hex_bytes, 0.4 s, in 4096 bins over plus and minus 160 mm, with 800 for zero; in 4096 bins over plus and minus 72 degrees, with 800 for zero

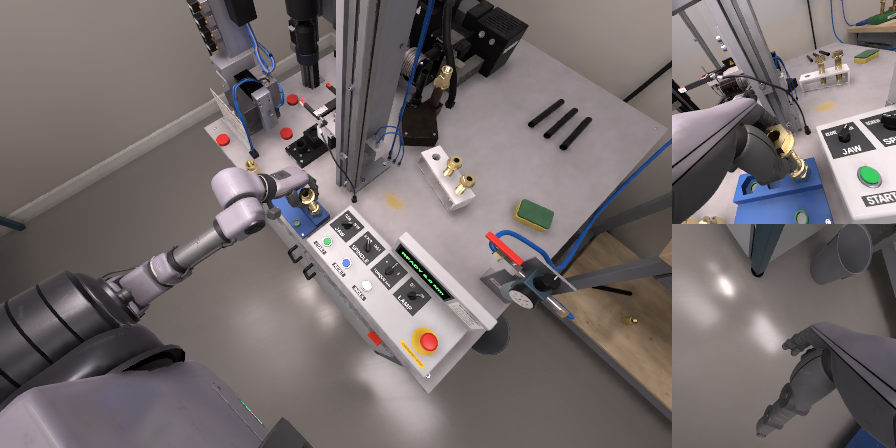R 221 1046 -438, -28 72 -64, 51 68 53, 96, tips 15 -12 123, 26 106 124, 5 106 125, -16 106 122, -40 102 103. L -72 660 334, 31 95 -6, -60 15 -78, 15, tips 15 -31 124, 22 -61 125, 5 -61 125, -12 -43 56, -28 -40 51. Base. Head 40 68. Camera 1635, 0 93 37, 100 0 0

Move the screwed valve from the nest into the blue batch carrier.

80080080080080080000080080080080080080080080080080080080080080080080B78781F7737E27DCFE5800800800800800800800800800800800800800800800800800800800800
